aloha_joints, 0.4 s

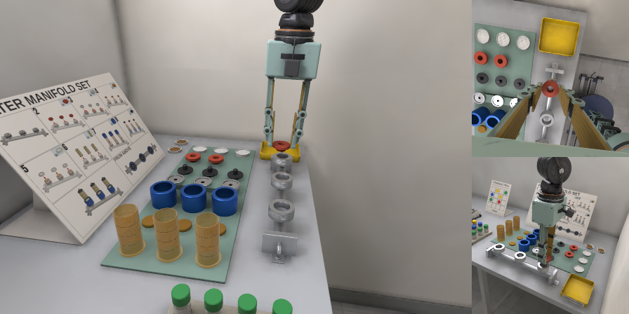R joints 40 37 117 1 25 49, 555 -431 126, 2 -1 -100, -100 -1 -2, 47. Torso joints 147. Camera 581 267 389, 13 -90 -43, -99 -15 2
[0.690, 0.646, 2.043, 0.016, 0.432, 0.856, 0.27, 0.147]

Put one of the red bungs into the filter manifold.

[0.691, 0.655, 2.046, 0.006, 0.438, 0.864, 0.24, 0.147]
